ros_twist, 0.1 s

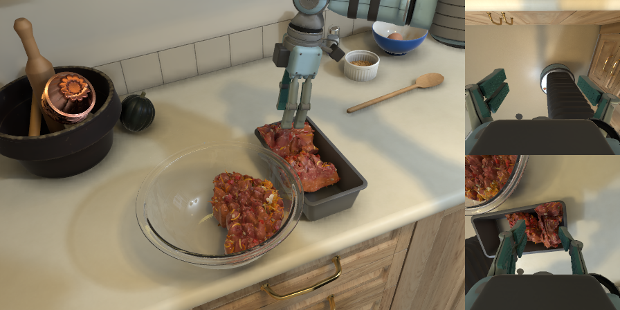R 289 -669 1046, 21 4 -98, -16 -98 -8, 61. L 552 213 1059, 0 0 -100, 0 -100 0, 120. Camera 642 3 1600, -24 -71 -66, -93 37 -6

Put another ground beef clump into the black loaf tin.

right_twist: {linear: {x: 0.063, y: 0.059, z: 0.065}, angular: {x: 0.12, y: 0.11, z: -0.65}}
right_gripper: {position: 0.065}
left_twist: {linear: {x: 0.000, y: -0.001, z: 0.000}, angular: {x: 0.00, y: 0.00, z: 0.00}}
left_gripper: {position: 0.120}
